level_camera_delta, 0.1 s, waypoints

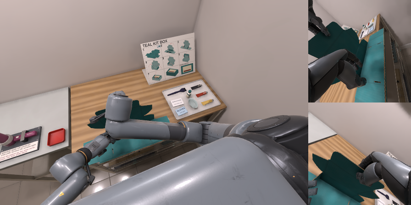R -165 507 298, -4 100 6, -35 -7 93, 0, tips 18 46 120, 25 59 124, 6 60 124, -14 60 122. L -236 660 166, -2 98 22, -56 17 -81, 35, tips 16 -21 123, 26 -72 125, 6 -73 125, -15 -73 121. Base. Camera 1612, 0 84 55, 100 0 0

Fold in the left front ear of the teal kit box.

R500506499498500499500t503517491i499486495m500495498r500498499 L493498469501491499504t500503500i500497500m500499500r500499500 B500500500
